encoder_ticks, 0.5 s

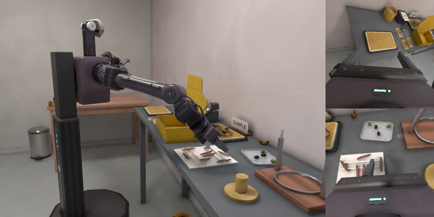R joints 87 112 -101 49 -39 36 -115, 236 -873 70, 67 -25 -70, -34 -94 0, 32. L joints 30 88 -9 122 -57 27 -76, 469 225 233, 42 -66 -62, -65 -70 30, 110. Torso joints 675. Base. Camera -441 -1415 394, 58 79 -21, 81 -59 1
3041,3325,900,2605,1602,2463,736,32,2385,3052,1951,3439,1400,2352,1182,110,675,0,0,2048

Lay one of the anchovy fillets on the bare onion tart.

3059,3313,866,2590,1619,2468,743,21,2387,3049,1951,3439,1397,2351,1182,110,675,0,0,2048
